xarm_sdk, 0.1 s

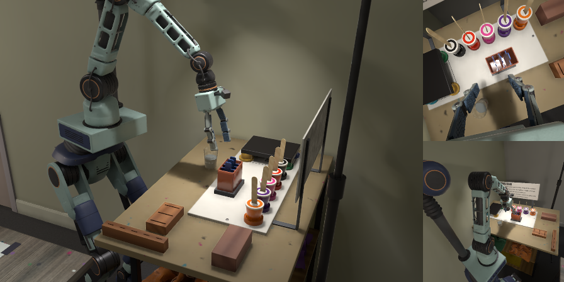R 487 153 162, 29 4 -96, 15 -99 0, 80. Base. Camera 1317 -923 775, -57 71 -41, 77 64 2
arm.set_servo_cartesian([487.1, 153.4, 162.1, 179.7, -16.7, 8.7])
arm.set_gripper_position(495)
base.move(0.0, 0.0, 0.0)

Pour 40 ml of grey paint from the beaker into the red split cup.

arm.set_servo_cartesian([459.1, 172.4, 154.1, 179.9, -23.3, 5.2])
base.move(-0.1, -0.1, 0.0)
